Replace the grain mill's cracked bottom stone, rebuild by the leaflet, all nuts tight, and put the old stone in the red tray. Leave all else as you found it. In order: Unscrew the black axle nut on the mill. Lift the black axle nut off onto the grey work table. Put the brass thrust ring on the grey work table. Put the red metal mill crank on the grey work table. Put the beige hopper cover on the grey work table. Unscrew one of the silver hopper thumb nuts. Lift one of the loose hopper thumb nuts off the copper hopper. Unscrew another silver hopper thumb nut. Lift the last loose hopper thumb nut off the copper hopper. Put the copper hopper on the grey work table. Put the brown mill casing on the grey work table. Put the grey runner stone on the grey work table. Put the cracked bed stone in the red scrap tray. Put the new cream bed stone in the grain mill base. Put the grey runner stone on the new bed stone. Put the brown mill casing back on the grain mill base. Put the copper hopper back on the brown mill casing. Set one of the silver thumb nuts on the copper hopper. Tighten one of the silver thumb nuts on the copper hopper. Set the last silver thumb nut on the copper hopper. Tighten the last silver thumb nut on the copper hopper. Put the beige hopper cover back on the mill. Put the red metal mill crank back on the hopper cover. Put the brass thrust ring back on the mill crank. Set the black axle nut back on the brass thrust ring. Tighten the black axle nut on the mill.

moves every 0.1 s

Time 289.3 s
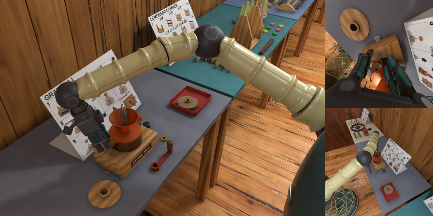C539 R447688430529595511464500593039e538611473

R507498491500442500500e505490500
R508499492500442501500e509490508
R509500494500442501500e513491516
R510499497500443500500e517493523
R511499500500443500500e520495529
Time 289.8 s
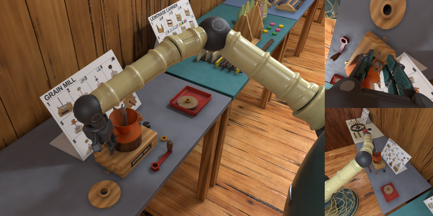C539 R452688427503595531401500510035e544606479

R510499501499445500500e522499533
R508499502499457500500e518502528
R505500502500472500500e513503520
R502500500500486500500
hold
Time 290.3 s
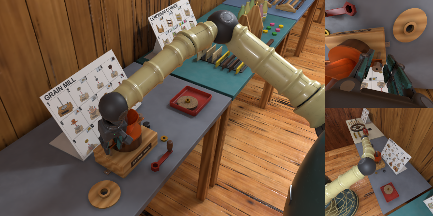C539 R455688427483595526417500445035e552606491

hold
hold
R500500500500500500465
R500500500
R500501500
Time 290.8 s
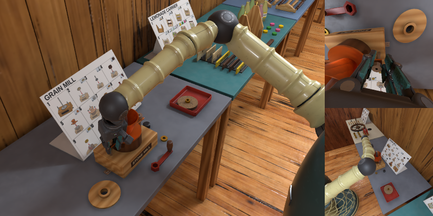C539 R455688427483595526417500444025e552607492

hold
R499500500500504500500
R496501499500525500500e488499483
R492501498500546500500e479499470
R489501498500556500500e477501466
